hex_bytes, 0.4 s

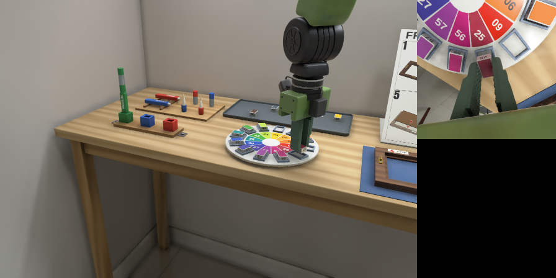R 206 333 675, 0 100 0, 81 0 58, 18. Base. Camera 361, 0 41 91, 100 0 0

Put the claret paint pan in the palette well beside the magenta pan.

80180788A80080180EE24800800800
